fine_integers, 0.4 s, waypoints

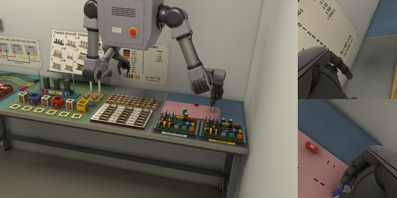R 361 -416 44, -29 -3 -96, 95 11 -29, 17, tips 12 28 124, 21 58 124, 5 63 124, -12 43 55, -28 41 51. L 372 217 157, 0 0 -100, -82 57 0, 22, tips 15 -21 124, 23 -72 125, 5 -44 74, -11 -40 66, -27 -38 59. Base. Camera -1351 -597 844, 85 31 -42, 35 -93 3
36143,-41561,4351,-19394,-21866,3251,1694,1213,2825,12425,2140,5756,12419,500,6281,12420,-1181,4319,5547,-2784,4060,5068,37155,21737,15736,-14521,27839,39,2163,1465,-2100,12411,2269,-7159,12546,500,-4366,7397,-1130,-4008,6612,-2707,-3769,5900,0,0,0

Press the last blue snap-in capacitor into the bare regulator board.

35770,-41984,4423,-19371,-21793,3429,2168,1242,2407,12412,2159,5960,12317,500,6424,12344,-1170,4323,5540,-2763,4067,5062,37046,21596,15664,-14530,27851,33,2176,1478,-2045,12413,2206,-7100,12542,500,-4378,7348,-1132,-4007,6622,-2715,-3782,5881,-13,-7,-4
